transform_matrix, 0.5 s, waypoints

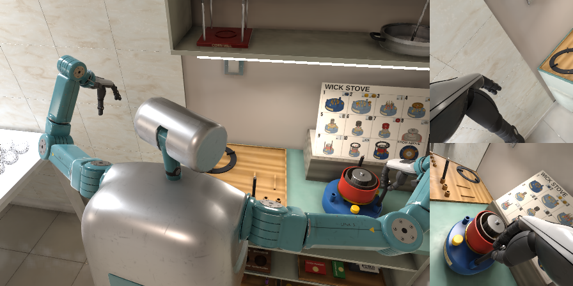R 466 -593 200, 2 3 -100, 80 60 4, 4, tips 16 37 124, 24 55 126, 7 55 126. L 432 449 357, 0 0 -100, -100 0 0, 96, tips 15 12 123, 21 -106 124, 4 -106 125. Base. Camera -368 -271 940, 74 26 -62, 32 -95 -2
right matrix: -0.604 0.797 0.023 0.466 0.797 0.603 0.031 -0.593 0.011 0.037 -0.999 0.200; gripper: 0.004; thumb: 0.016 0.037 0.124; index: 0.024 0.055 0.126; middle: 0.007 0.055 0.126
left matrix: 0.000 -1.000 0.000 0.432 -1.000 0.000 0.000 0.449 0.000 0.000 -1.000 0.357; gripper: 0.096; thumb: 0.015 0.012 0.123; index: 0.021 -0.106 0.124; middle: 0.004 -0.106 0.125
base: 0.000 0.000 0.000

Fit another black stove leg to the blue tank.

right matrix: -0.604 0.797 0.027 0.466 0.797 0.603 0.036 -0.594 0.012 0.044 -0.999 0.189; gripper: 0.000; thumb: 0.016 0.045 0.122; index: 0.023 0.051 0.125; middle: 0.006 0.050 0.124
